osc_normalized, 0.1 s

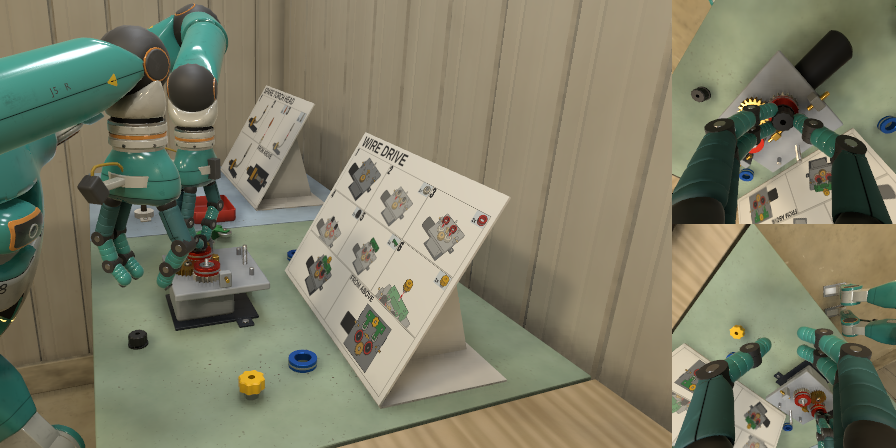R 462 -185 167, -1 -1 -100, -98 18 0, 28, tips 0 -23 146, 12 22 147, -12 22 147. L 429 72 115, 0 0 -100, 30 96 0, 16, tips 0 18 145, 12 -15 146, -12 -15 147. Base. Camera 740 -747 444, -10 94 -33, 99 12 4

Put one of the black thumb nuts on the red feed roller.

[0.000, 0.000, 0.000, 0.000, 0.000, 0.000, 0.54, 0.000, 0.000, 0.000, 0.000, 0.000, 0.000, 0.000, 0.000, 0.000, -0.001, -0.004, -0.003, -0.005, 0.006, -0.314, 0.99, 0.000, 0.000, 0.000, 0.000, 0.000, 0.000, 0.000, 0.000, 0.000, 0.000, 0.000, 0.000]
